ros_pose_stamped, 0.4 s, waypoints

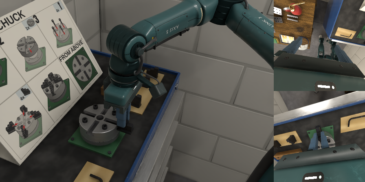R 432 -157 83, 0 0 -100, -1 100 0, 12. L 435 259 285, 0 0 -100, 0 -100 0, 110. Base. Camera 245 276 552, 27 -73 -63, -92 -38 6
right_pose: {position: {x: 0.4325, y: -0.1566, z: 0.0833}, orientation: {x: 0.006, y: -1.000, z: -0.001, w: 0.000}}
right_gripper: {position: 0.0116}
left_pose: {position: {x: 0.4352, y: 0.2591, z: 0.2855}, orientation: {x: 1.000, y: 0.000, z: 0.000, w: 0.000}}
left_gripper: {position: 0.1100}
base: {forward: 0.0000, left: 0.0000, turn_left: 0.000}

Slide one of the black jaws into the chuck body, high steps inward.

right_pose: {position: {x: 0.4366, y: -0.1564, z: 0.0812}, orientation: {x: 0.006, y: -1.000, z: -0.001, w: 0.001}}
right_gripper: {position: 0.0000}
left_pose: {position: {x: 0.4351, y: 0.2590, z: 0.2855}, orientation: {x: 1.000, y: 0.000, z: 0.000, w: 0.000}}
